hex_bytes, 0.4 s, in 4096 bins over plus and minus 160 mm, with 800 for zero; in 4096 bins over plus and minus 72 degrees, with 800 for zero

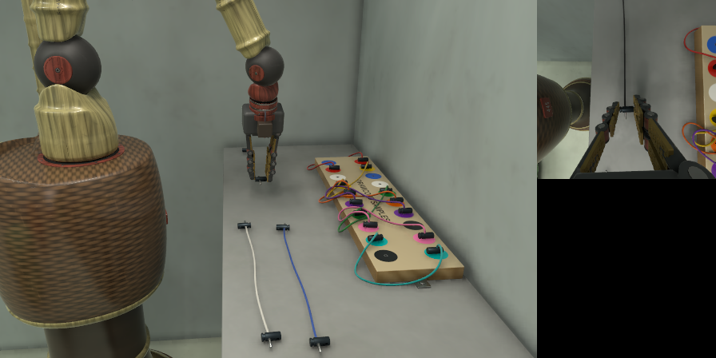R -20 410 1070, -4 96 27, 99 0 15, 28. Base. Camera 475, 0 37 93, 100 0 0

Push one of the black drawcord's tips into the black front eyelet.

7857FF6C7800800800CBF800800800
